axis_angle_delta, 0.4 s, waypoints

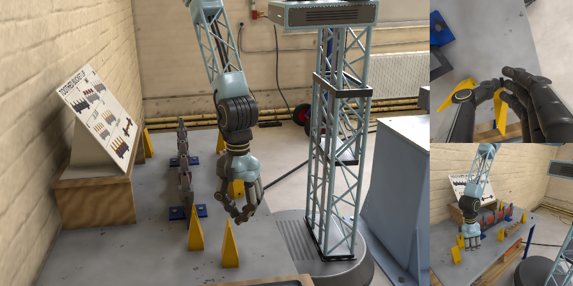R 362 615 98, 0 1 -100, -93 38 0, 5, tips 0 -14 176, 30 9 177, 0 14 178, -30 6 177. Camera 425 1503 660, -1 -93 -37, -100 2 -4

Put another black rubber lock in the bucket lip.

position: 7.4 -13.6 7.0; rotation: -0.08 0.20 0.98 7.5; gripper: 0.0; thumb: 0.0 0.3 -0.1; index: 0.0 0.0 0.0; middle: 0.0 -0.3 -0.1; ring: 0.0 0.0 0.0
